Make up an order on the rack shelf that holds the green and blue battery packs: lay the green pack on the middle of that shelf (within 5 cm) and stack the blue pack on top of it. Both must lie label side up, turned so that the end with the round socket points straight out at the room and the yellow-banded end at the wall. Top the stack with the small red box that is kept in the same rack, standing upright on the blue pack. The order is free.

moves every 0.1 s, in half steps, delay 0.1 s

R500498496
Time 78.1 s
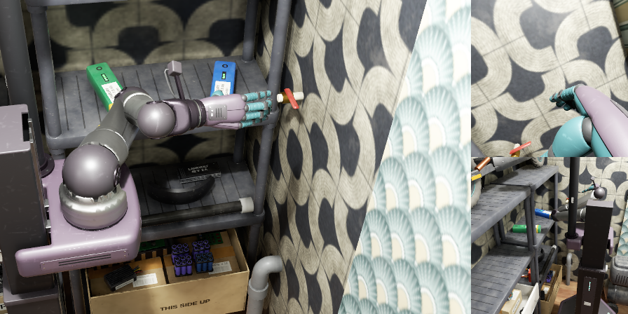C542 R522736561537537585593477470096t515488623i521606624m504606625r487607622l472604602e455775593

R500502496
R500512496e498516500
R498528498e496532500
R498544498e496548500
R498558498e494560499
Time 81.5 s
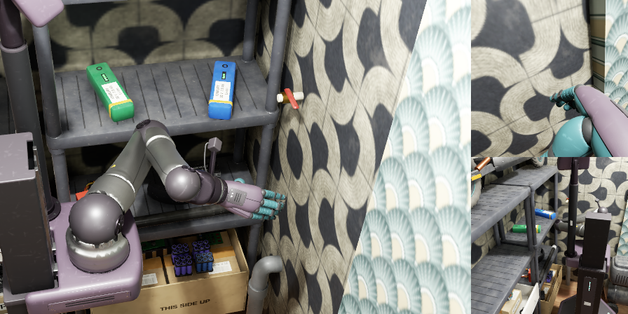C542 R536795544534562571590499457096t515488623i521606624m504606625r487607622l472604602e466801593

R489662411473496575500e576426478
R466662423478484579500e578422472
R441656438484470580500e582416459
R423642456492454581500e584416453
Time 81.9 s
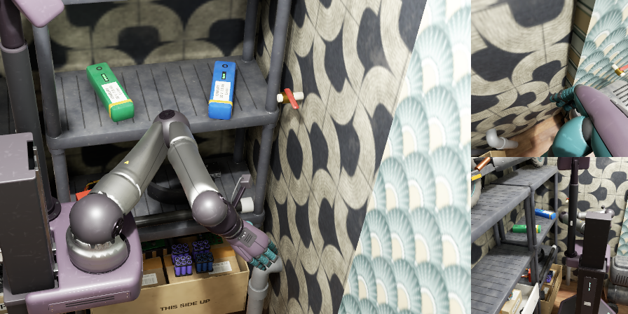C542 R534825528499581559584533456096t515488623i521606624m504606625r487607622l472604602e479789590

R409624475502440576500e581410444
R403600492511428571500e576408434
R404574504522418562500e571406426
R411550513533408551500e564406419
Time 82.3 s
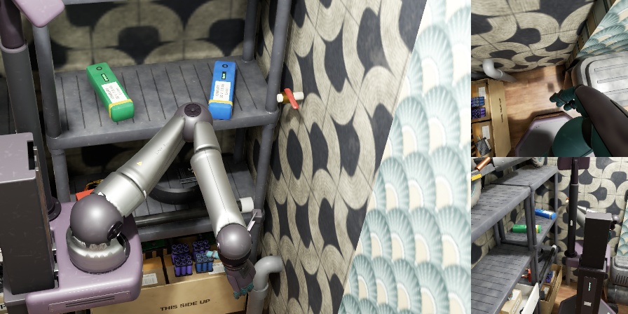C542 R518845523446568550571568484096t515488623i521606624m504606625r487607622l472604602e493775581

R423528516542402540500e558408414
R439512514549398527500e549410409
R459498510554396515500e539412408
R479490506559396504500e531416406
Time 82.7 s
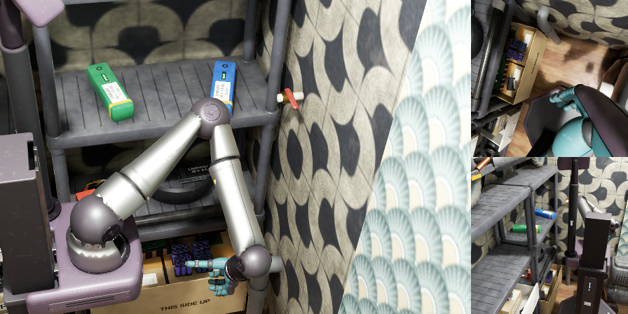C542 R504849525412542523548580537096t515488623i521606624m504606625r487607622l472604602e504759567

R498484502560398494500e523422409
R516482498557404488500e515428412
R532480497554408480500e506432417
R544480496550414477500e500440422
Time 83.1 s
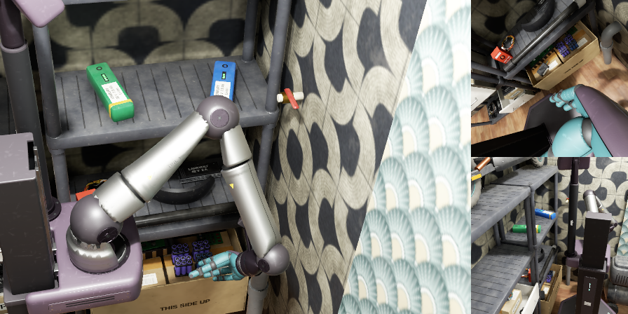C542 R503847524411543484515559579096t515488623i521606624m504606625r487607622l472604602e508746552

R552480495546422475500e497446428
R556478494540430474500e493452434
R556478494536438474500e492460444
R554478497530446477500e491466453
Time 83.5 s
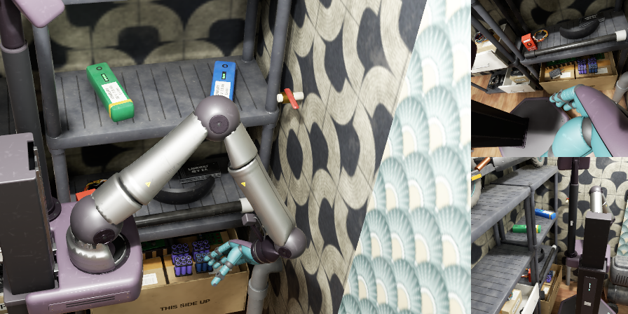C542 R513845523431561461482537591096t515488623i521606624m504606625r487607622l472604602e508736540

R548482497522456480500e492474463
R538484498516468484500e493480471
R526488499511478489500e494486481
hold
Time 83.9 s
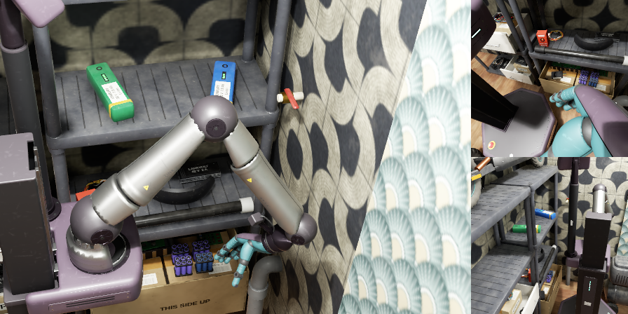C542 R521842522449573455463528589096t515488623i521606624m504606625r487607622l472604602e506731533

R506496497502494496500
R500500498
hold
hold
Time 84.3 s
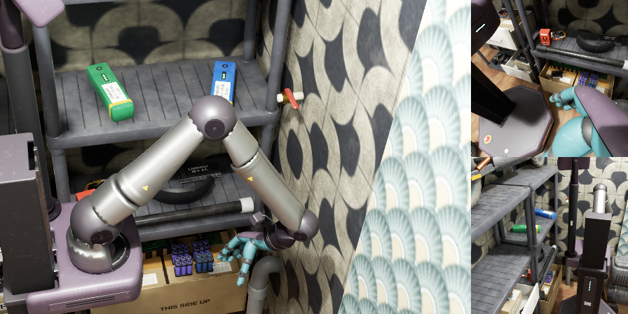C542 R523842522453575454460528587096t515488623i521606624m504606625r487607622l472604602e506730531

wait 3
R498498498
hold
hold
R480490524504494502500t500503501i500498501m500499500r500498500l500499501
R461482552509488505500t500508502i500496501m500498500
R442470580515478509500t500503501i500498500m500499500
R433464593521472512500t500499500i500501500m500499500
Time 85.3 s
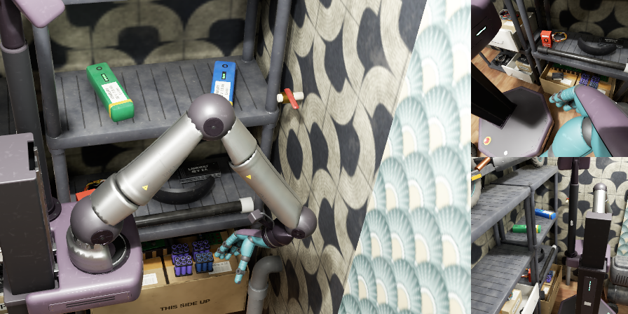C542 R521841525453576455458526587096t515491624i521603625m504605625r488605622l472603603e504729532

R430460598525466513500t500496499e460474524
R428458598527464513500
R428458598529462511500
R425458596529464511500
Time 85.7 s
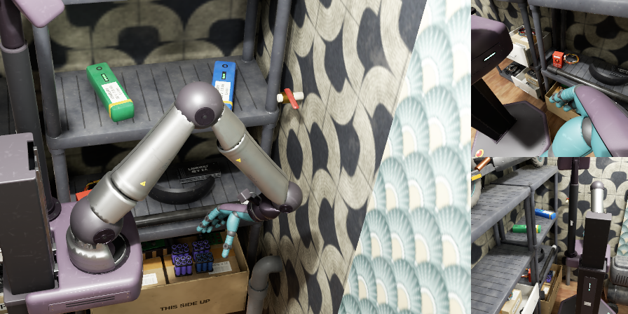C542 R510835541456578456442512580096t515490624i521605625m504605625r488605622l472603603e497724536

R425456596531464509500
R426456598531464509500
R426454598531464509500e461482516
R424454598533466507500e464484518
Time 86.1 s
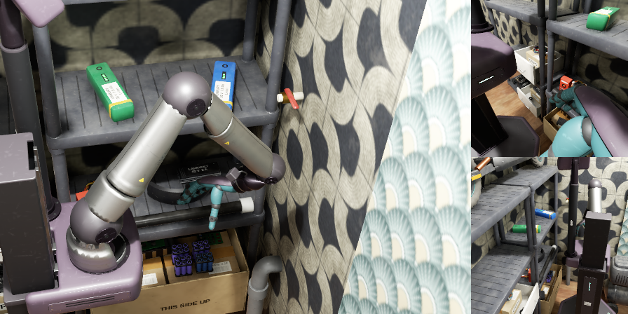C542 R498828558460583461426496567096t515489624i521604625m504605625r488605622l472603603e491720537

R424452600533466505500e463484516
R424452600535466505500e465486514
R424452600534466503500
R422452600534466503500
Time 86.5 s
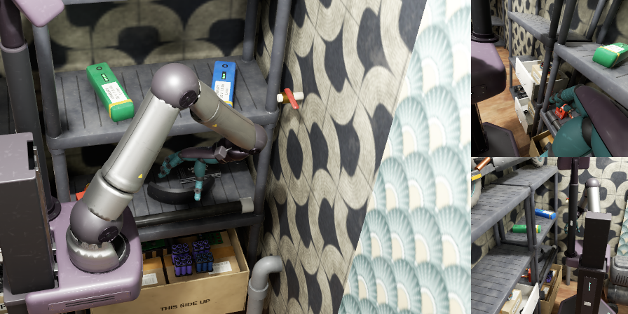C542 R486821575465588469414483548096t515489624i521604625m504605625r488605622l472603603e485718540

R420450601534466501500
R420448601534466499500
R420448601534466497500
R422448600534466497500
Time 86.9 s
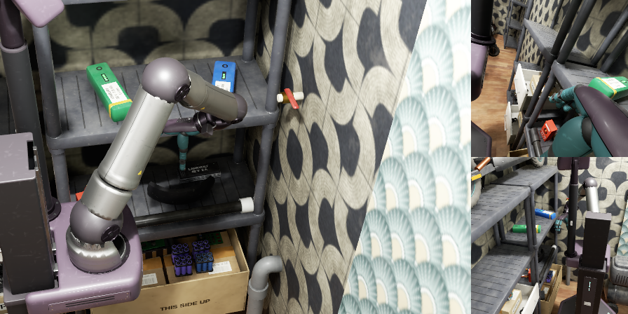C542 R473813593470593480407475526096t515489624i521604625m504605625r488605622l472603603e480716542

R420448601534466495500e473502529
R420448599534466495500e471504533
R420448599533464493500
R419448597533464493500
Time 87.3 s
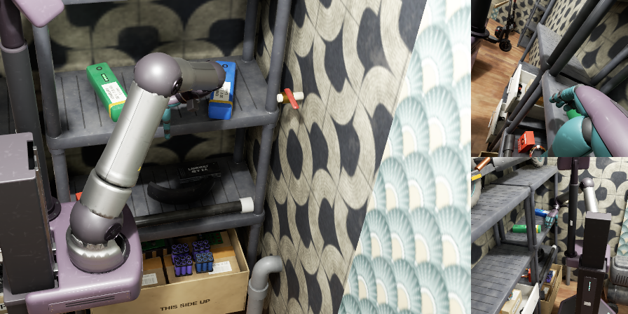C542 R461805610475597493403475502096t515489624i521604625m504605625r488605622l472603603e475716546

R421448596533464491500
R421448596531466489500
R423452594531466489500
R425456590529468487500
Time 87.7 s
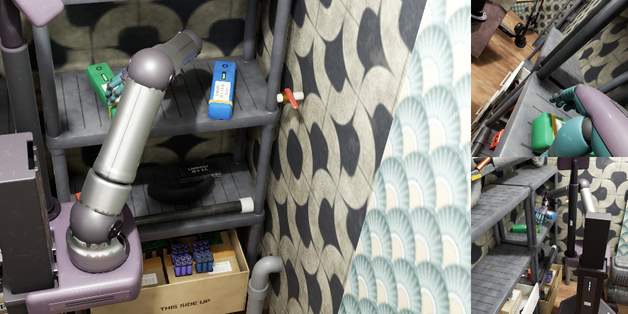C542 R448796627480598506404482478096t515489624i521604625m504605625r488605622l472603603e471718553

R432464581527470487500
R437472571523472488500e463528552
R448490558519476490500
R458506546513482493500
